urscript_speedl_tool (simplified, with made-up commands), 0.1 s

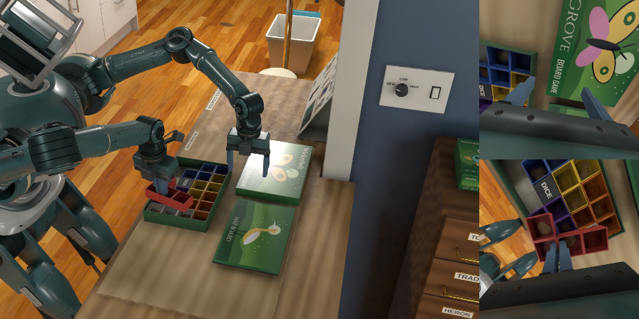R -194 903 1114, 7 99 12, 87 0 -50, 4. L 36 916 1229, 0 100 0, 97 0 -25, 90. Base. Camera 992, 1 58 81, 100 -1 0

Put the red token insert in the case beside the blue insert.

right: speedl(in_tool([0.167, -0.116, 0.037, -0.17, 0.02, 1.66]), a=5)
right: rq_move(255)
left: speedl(in_tool([0.000, 0.000, 0.000, 0.00, 0.00, 0.00]), a=5)
left: rq_move(46)
set_base([0.000, 0.000, 0.00])
